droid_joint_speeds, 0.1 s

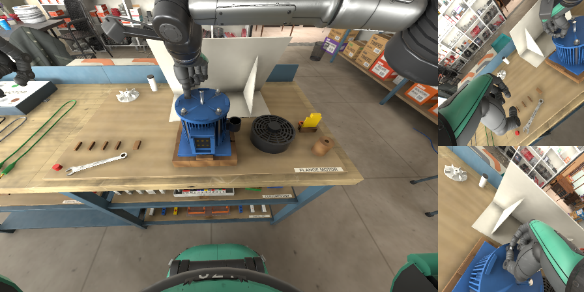R joints 118 15 -96 95 72 -81 81, 522 67 176, 0 0 -100, 100 2 0, 2, tips 18 34 106, 19 57 108, 6 43 73, -10 40 65, -21 39 59. L joints 149 96 -100 128 96 -91 25, 377 328 274, -1 0 -100, -98 17 1, 11, tips 18 -29 107, 17 -66 108, 7 -43 74, -10 -41 66, -21 -39 59. Torso joints 226. Base. Head -2 43. Camera 145 -3 410, 62 -2 -78, -3 -100 0

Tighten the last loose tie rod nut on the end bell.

[0.01, -0.40, -0.01, -0.42, 0.09, -0.64, 0.89, 1.00, 0.000, 0.000, 0.000, 0.000, 0.000, 0.000, 0.000, 0.001, -0.018, 0.000, 0.000, -0.017, 0.005, 0.000, -0.013, -0.01, -0.03, -0.01, -0.01, 0.00, 0.01, 0.02, 0.88, 0.000, 0.000, 0.000, 0.000, 0.000, 0.000, 0.000, 0.000, 0.000, 0.000, 0.000, 0.000, 0.000, 0.000, 0.000, 0.000, 0.000, 0.000, 0.00, 0.00, 0.00]
